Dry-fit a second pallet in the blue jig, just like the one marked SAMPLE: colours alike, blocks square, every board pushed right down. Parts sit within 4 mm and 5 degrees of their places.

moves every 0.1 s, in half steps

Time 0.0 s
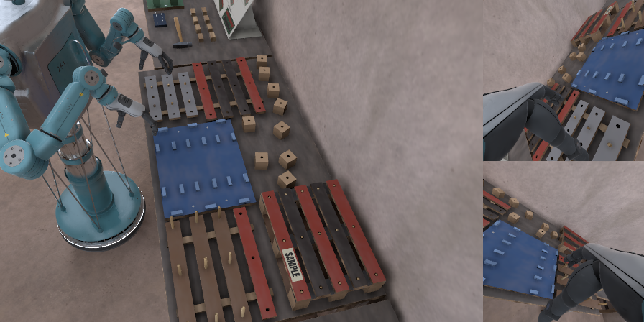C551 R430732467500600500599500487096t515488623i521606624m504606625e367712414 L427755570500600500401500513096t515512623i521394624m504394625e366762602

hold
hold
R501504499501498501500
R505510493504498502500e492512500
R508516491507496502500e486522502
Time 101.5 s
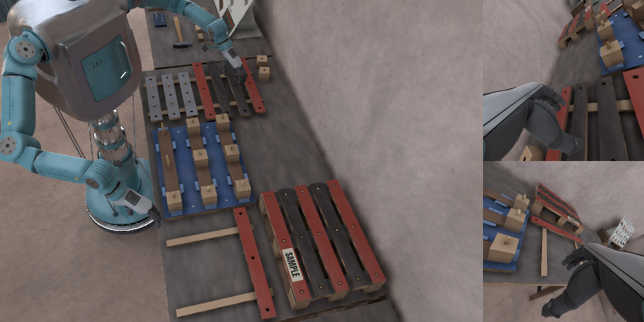C551 R439776410500600500594500465082t515498625i521595626m504595626e347731440 L508786602501600499419501558070t515496624i522411625m504411625e436734665

L557508594501472501500
L557508594500472500500
L557508594501470499500
L557508594501470499500
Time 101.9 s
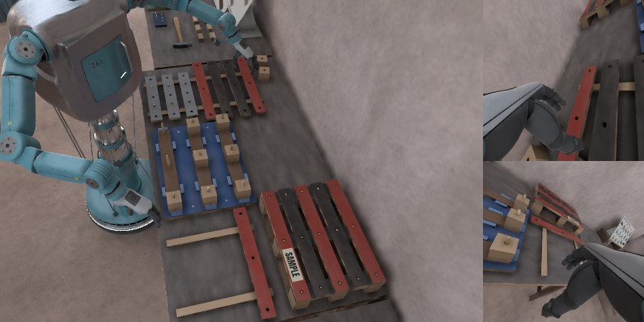C551 R439776410500600500594500465082t515498625i521595626m504595626e347731440 L520788621501600500408501540070t515496624i522411625m504411625e435732667

L557508594501470499500
L557508594500470500500
L558508593500470500500
L557508591503472500500
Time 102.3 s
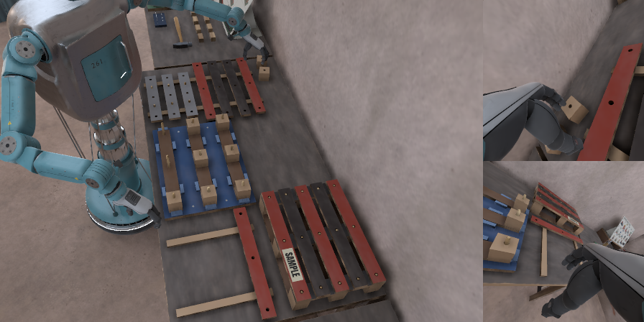C551 R439776410500600500594500465082t515498625i521595626m504595626e347731440 L533790641500600499402500519070t515496624i522411625m504411625e439731665

L554512588503472500500
L550516584501474499500
L538524560500482500500
L522528534501490499500
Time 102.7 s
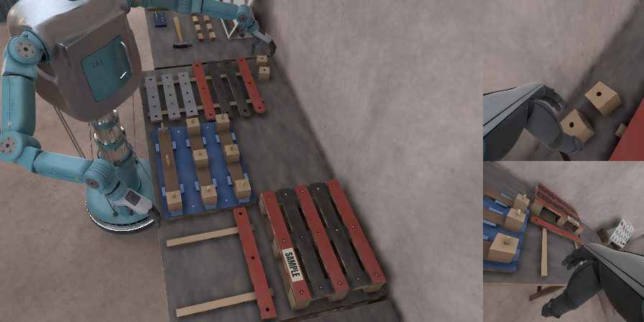C551 R439776410500600500594500465082t515498625i521595626m504595626e347731440 L542793656500600499400500504070t515496624i522411625m504411625e446732659

L509518513
L503506503501498499500
L500500500
hold
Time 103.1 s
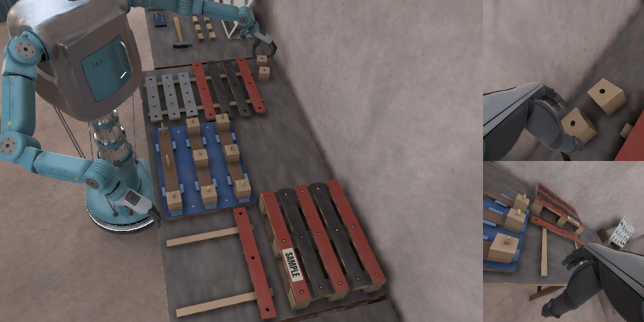C551 R439776410500600500594500465082t515498625i521595626m504595626e347731440 L542795657500600500400500502070t515496624i522411625m504411625e448733657

L500506500t500497500i500504500m500503500
L500526500501498501500t500492500i500509500m500508500
L500548500t500488500i500513500m500512500
L500542500t500489500i500512500m500512500
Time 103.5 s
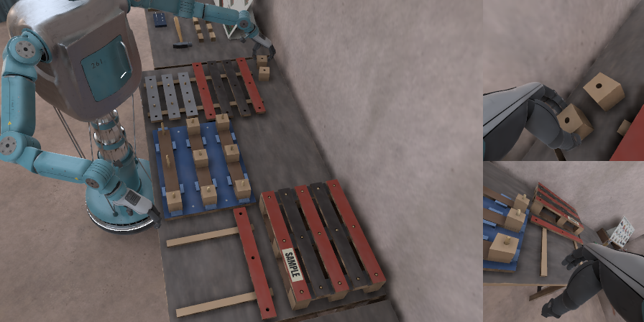C551 R439776410500600500594500465082t515498625i521595626m504595626e347731440 L542800657500600500400500501055t515489624i522420625m504418625e449735655

L500524500t500490500i500505500m500505500
Lt500502500i500499500m500505500
Lt501492499i499506499m500502499
Lt502482497i499514498m501506499
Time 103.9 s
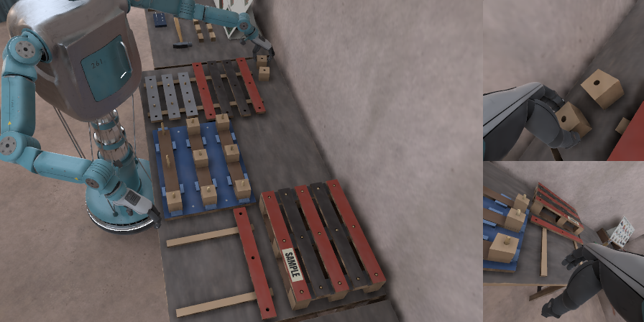C551 R439776410500600500594500465082t515498625i521595626m504595626e347731440 L542803657500600501400500501047t515486625i521424625m504424625e449736653

Lt502472494i499518497m501508498
hold
Lt502472494i499519496m500510498
L500496500t502474494i500518496
L499476499t502475495i500517496m500509498
L496450496t501477495i500515497m500508498
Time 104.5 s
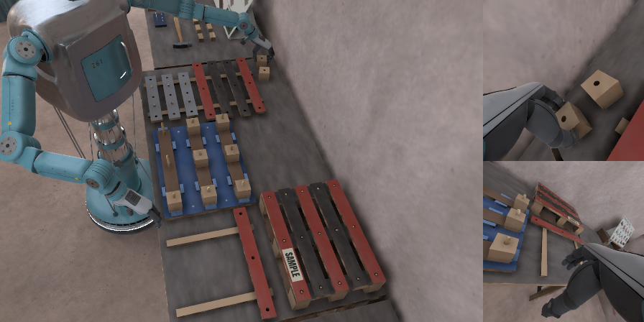C551 R439776410500600500594500465082t515498625i521595626m504595626e347731440 L542802657500600501400500501044t515485624i521426625m504425625e448736654

L484434479497506500500t501478496i499514497m500507498
L467432457497512500500t501480496i499513497
L447446435500518500500t501481497
L435464418500524500500i500512498
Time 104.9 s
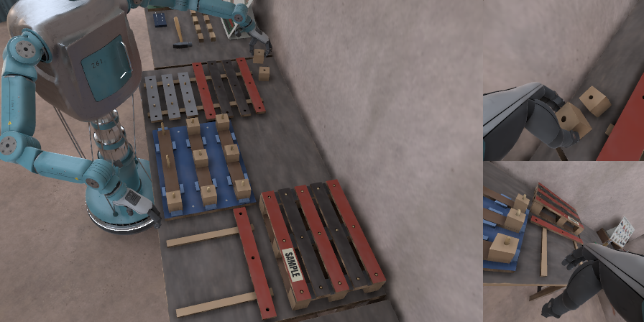C551 R439776410500600500594500465082t515498625i521595626m504595626e347731440 L536789649500600500400500509045t515485624i521426625m504425625e441730665

L429478411499526501500t501481497m500506499
L428484407499526501500
L426488408499526501500
L426488408499528501500
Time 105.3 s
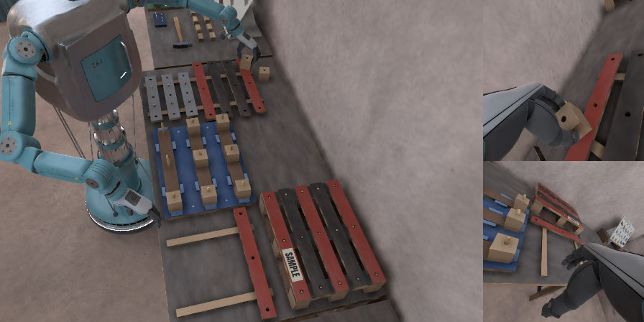C551 R439776410500600500594500465082t515498625i521595626m504595626e347731440 L522785633500600500403500525045t515485624i522425626m504425626e433730670

L427488409499528501500t501482497
L429488408500526500500i499511498
L429488408500526500500
L428488407499526501500
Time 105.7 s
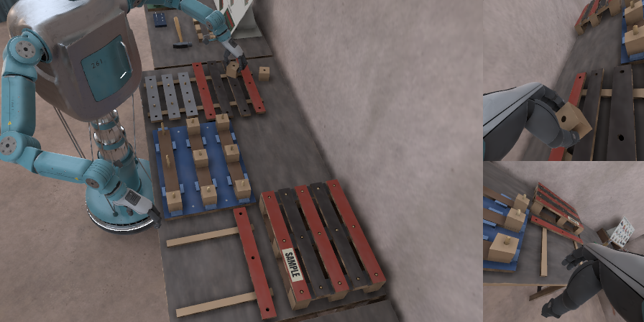C551 R439776410500600500594500465082t515498625i521595626m504595626e347731440 L507782614501600501410500543045t515485624i521425626m504425626e429731671

L427488409499526501500
L427488409499526501500
L427488409499528501500
L429488408499528501500
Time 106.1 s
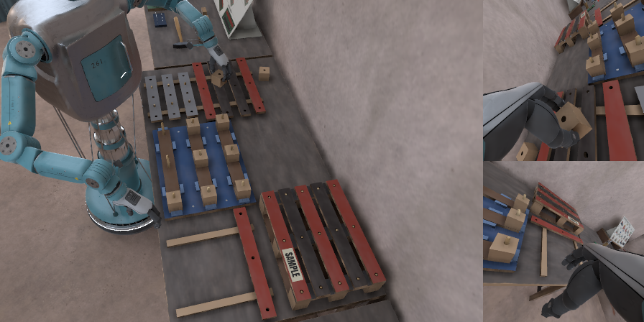C551 R439776410500600500594500465082t515498625i521595626m504595626e347731440 L489780592500600500421500562045t515485624i521425626m504425626e431733668

L429488408500526500500
L429486408500526500500
L427486409499526501500
L427488409499526501500
